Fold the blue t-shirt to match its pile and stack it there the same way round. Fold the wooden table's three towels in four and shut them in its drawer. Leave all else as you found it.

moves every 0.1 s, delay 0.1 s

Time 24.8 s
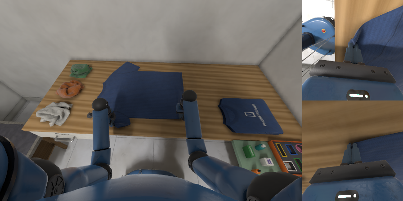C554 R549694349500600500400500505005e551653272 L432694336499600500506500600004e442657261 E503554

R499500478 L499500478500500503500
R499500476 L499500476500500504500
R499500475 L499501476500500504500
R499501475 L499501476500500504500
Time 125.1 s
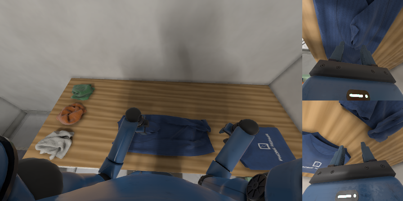C554 R615693317510598520424495564050e558658248 L488690326520598509505490599051e446658251 E503554

R500499498500499500500
hold
hold
R492500501499497500500 L500500503500503500500
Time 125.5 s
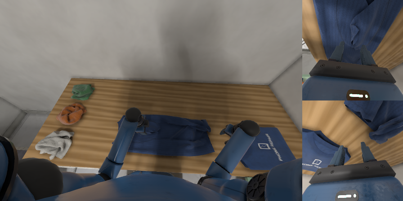C554 R615693316511597520421496561050e557658247 L488690326520598509505490599051e446658251 E503554

R482500503499494499500 L499501507501505501500
R472501504499491499500 L498501512501507502500
R465501505498489499500 L498501515502509503500
R461501506498487499500 L498501517502510503500
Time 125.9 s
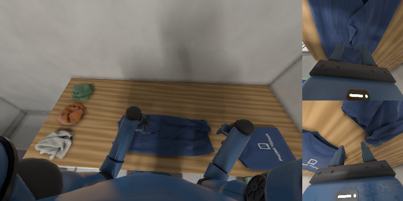C554 R608693317510598519416498554050e555658245 L488691329519598509512489599051e447658254 E503554

R458501506498486499500 L498502519502511503500
R457500506498485499500 L498502519502512503500
R457500506498485500500 L497502519501512504500
R457501506498485500500 L497501519501511504500
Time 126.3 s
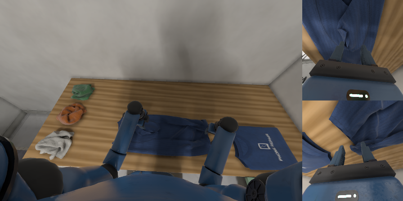C554 R590693320508598517407502536050e551658240 L487692337516598509529487595051e449657261 E503554

R456501506498485500500 L498501519502511503503
R456501506498485499500 L498502519502512503500
R457501506498486499500 L498502519501512503500
R457501506498486500500 L498501519501511503500
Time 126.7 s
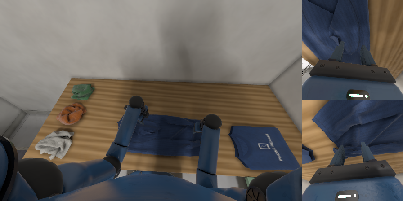C554 R571694322506599516401504514050e551658238 L486692346512599508546487588052e452655269 E503554

R456500507498485501500 L497502519501511503500
R456500506499485500500 L497502519501511504500
R457501506499485500500 L498501519501512504500
R457501507499485500500 L498501518501512503500
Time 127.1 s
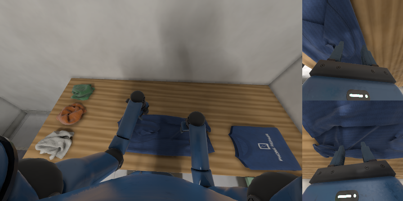C554 R552694325504599514401505491050e552658240 L485693354508599507561489579054e454653276 E503554

R457500507499486500500 L497502518501511503500
R456501506498486500500 L498502519501511503500
R457501506498485501500 L498501519501512503503
R459500506499486501500 L498501518501511503500
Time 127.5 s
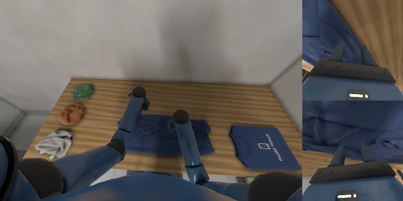C554 R530695328502599512406506467050e550658248 L484694364504600507576492564054e457649285 E503554

R463500505500487500500 L498501516500510503500
R471500504500490500500 L498501513500508502500
R479500503499493501500 L499501509500506501500
R489500502 L499500504
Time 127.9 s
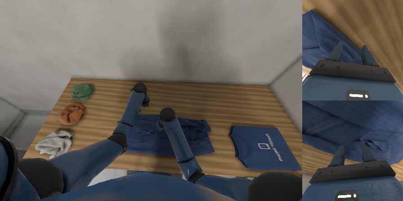C554 R517695330500599512413506452050e547657252 L483695370502600507584495554057e458646290 E503554

hold
hold
hold
hold
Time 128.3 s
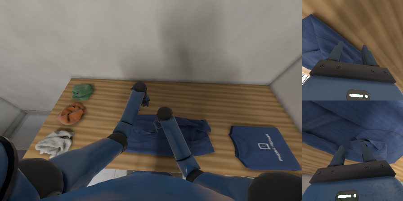C554 R514695331499599511414504449050e546657254 L483695371502600507586495552057e458646291 E503554

hold
B500499497
B500497487
B501494474
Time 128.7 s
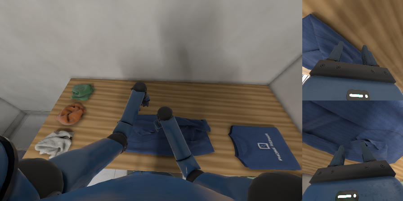C554 R514695331499599511414504449050e546657254 L483695371502600507585495552057e458646291 E503554

B501491461
B500488450
B500486440
R501499499 B501485433
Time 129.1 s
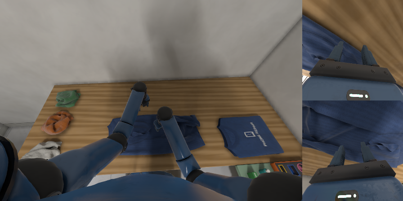C554 R514695331499599511414504449050e545657255 L483695371502600507585495552057e456646290 E503554

B501484429
B500483427
B500483427
B500485431
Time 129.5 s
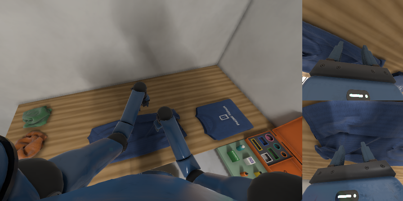C554 R514695331499599511414504449050e544657255 L483695371502600507585495552057e455646290 E503554

B500486437
B501488446
B501490457
B500493469
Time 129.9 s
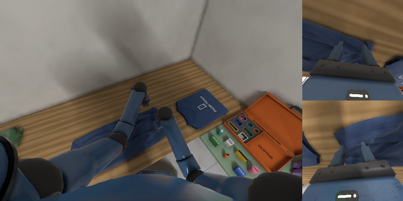C554 R513695331498599511414504449050e544657255 L483695371501600507585495552057e456646290 E503554

B500496482
hold
hold
hold
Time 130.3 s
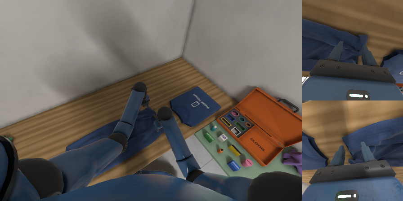C554 R514695331498599511414504449050e546657254 L483695371501600507585495552057e458646291 E503554

L500500500
hold
hold
hold
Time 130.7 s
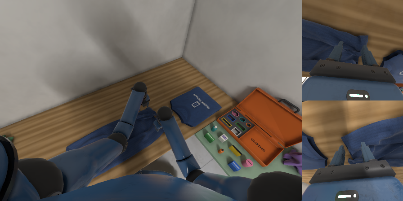C554 R514695331499599511414504449050e546657254 L483695371502600507585495552057e458646291 E503554

hold
hold
R500502501499498500500 L501502501499500500500
R501505502498496499500 L504505503
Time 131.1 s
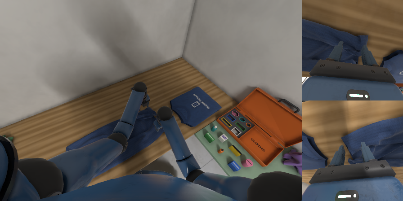C554 R514695331499599511414504449050e546657254 L483695371502600507585495552057e458646291 E503554

R502508503497495499500 L507507505498501501500
R502510504496494499500 L508510506497501501497
R502512504496493499500 L507511506
R502513504496493499500 L507513505498500500500
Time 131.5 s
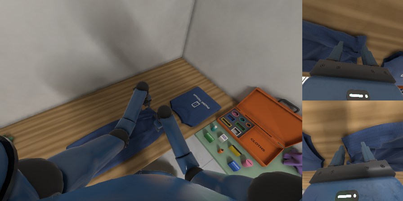C554 R514699332499600506419503442050e545657256 L486699373501600503586498551057e460643295 E503554

R502513503497494500500 L506513505498501500500
R501513503497495500500 L505513504498501500500
R501513502498497500500 L504513502
R501514501499498500500 L503514501
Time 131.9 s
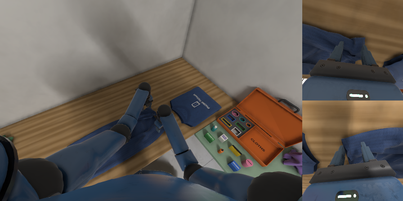C554 R515705334500600500424500435050e545656259 L488705375500600500586500550054e462640299 E503554

R500515500 L501514501500500500500
R500514499 L500513500
R500513499 L500513500
R500513499 L500513500
